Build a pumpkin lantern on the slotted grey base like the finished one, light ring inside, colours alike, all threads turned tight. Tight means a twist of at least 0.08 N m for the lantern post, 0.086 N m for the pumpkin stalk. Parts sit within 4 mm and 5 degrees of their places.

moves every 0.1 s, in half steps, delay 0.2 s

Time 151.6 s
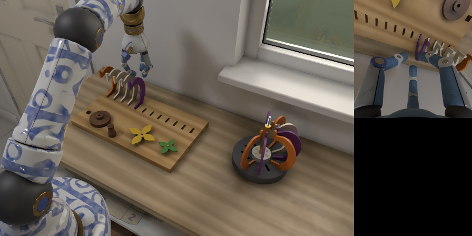C543 R462655484500600499424501565025t500480647i518510647m483510646e449576405

R490516507
hold
R502500499
hold
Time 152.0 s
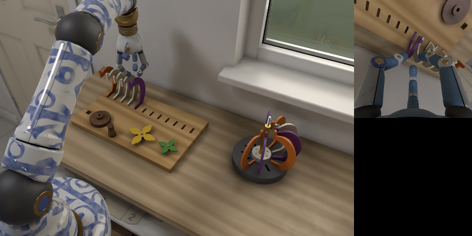C543 R458658488500600499415500553025t500480647i518510647m483510646e447580408

R502502499t500503500i497499500m502499500
R502516499t500505500i496498500m504497500
R502528499502498499500t500505500i496498500
R502534499t500505500i496497500m504497500
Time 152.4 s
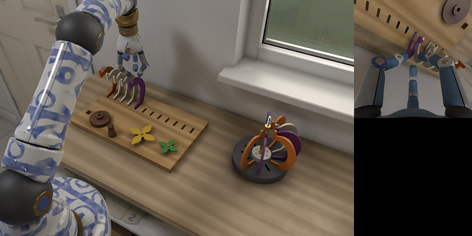C543 R458659488500600500415500553023t500481647i517510647m483510646e447580408

R500528500t500505500i496497500m504498500
R500516500t500505500i495497500m504498500
R500506500t500501500i495497500m504498500
Rt500505497i495497497m505496497
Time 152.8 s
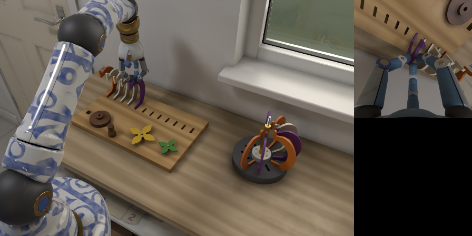C543 R458664488500600500415500552012t500487647i513507647m487507647e448581409

R500498500t500513492i486491490m514491490
R500480500t500520488i479487483m521486483
R501460498500502500500t500521487i480485484m520486484
R508458493500514500500i482486485m517486486
